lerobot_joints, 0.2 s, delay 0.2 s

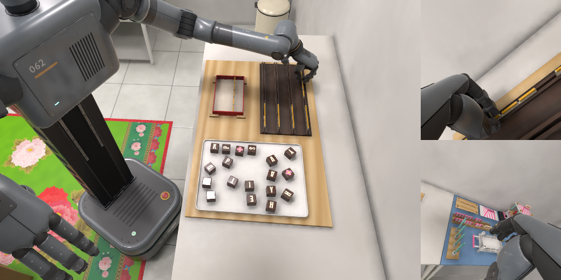R joints 28 76 17 119 -102 102 -148, 461 -258 455, 1 -1 -100, 100 0 1, 96, tips 17 -13 122, 29 106 123, 6 107 125, -18 107 121. L joints 2 47 8 76 34 -52 18, 525 660 40, -1 1 -100, -87 -49 0, 1, tips 17 -37 124, 24 -54 125, 6 -54 125, -13 -40 66. Torso joints 712. Camera 731 -229 890, -34 44 -83, 82 57 -3
{"right_j1.pos": 27.6, "right_j2.pos": 76.3, "right_j3.pos": 17.3, "right_j4.pos": 118.9, "right_j5.pos": -102.0, "right_j6.pos": 102.4, "right_j7.pos": -148.4, "right_grip.pos": 100, "right_thumb_x.pos": 16.8, "right_thumb_y.pos": -12.7, "right_thumb_z.pos": 121.9, "right_index_x.pos": 29.1, "right_index_y.pos": 106.0, "right_index_z.pos": 123.5, "right_middle_x.pos": 5.6, "right_middle_y.pos": 107.0, "right_middle_z.pos": 124.6, "right_ring_x.pos": -18.0, "right_ring_y.pos": 106.8, "right_ring_z.pos": 121.1, "left_j1.pos": 2.0, "left_j2.pos": 47.1, "left_j3.pos": 8.3, "left_j4.pos": 76.2, "left_j5.pos": 33.6, "left_j6.pos": -52.4, "left_j7.pos": 18.5, "left_grip.pos": 1, "left_thumb_x.pos": 17.0, "left_thumb_y.pos": -36.5, "left_thumb_z.pos": 123.5, "left_index_x.pos": 24.1, "left_index_y.pos": -53.7, "left_index_z.pos": 124.9, "left_middle_x.pos": 5.6, "left_middle_y.pos": -53.9, "left_middle_z.pos": 124.7, "left_ring_x.pos": -13.1, "left_ring_y.pos": -40.4, "left_ring_z.pos": 66.3, "t1.pos": 711.7}

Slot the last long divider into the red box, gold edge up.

{"right_j1.pos": 27.2, "right_j2.pos": 76.2, "right_j3.pos": 17.8, "right_j4.pos": 118.9, "right_j5.pos": -102.0, "right_j6.pos": 102.5, "right_j7.pos": -148.5, "right_grip.pos": 100, "right_thumb_x.pos": 16.8, "right_thumb_y.pos": -12.7, "right_thumb_z.pos": 121.9, "right_index_x.pos": 29.1, "right_index_y.pos": 105.9, "right_index_z.pos": 123.5, "right_middle_x.pos": 5.6, "right_middle_y.pos": 107.0, "right_middle_z.pos": 124.6, "right_ring_x.pos": -18.0, "right_ring_y.pos": 106.8, "right_ring_z.pos": 121.1, "left_j1.pos": 1.6, "left_j2.pos": 47.2, "left_j3.pos": 8.6, "left_j4.pos": 77.0, "left_j5.pos": 33.6, "left_j6.pos": -52.8, "left_j7.pos": 18.7, "left_grip.pos": 0, "left_thumb_x.pos": 18.0, "left_thumb_y.pos": -48.8, "left_thumb_z.pos": 119.5, "left_index_x.pos": 23.1, "left_index_y.pos": -46.7, "left_index_z.pos": 122.3, "left_middle_x.pos": 5.6, "left_middle_y.pos": -49.3, "left_middle_z.pos": 121.7, "left_ring_x.pos": -13.2, "left_ring_y.pos": -40.4, "left_ring_z.pos": 61.2, "t1.pos": 711.7}
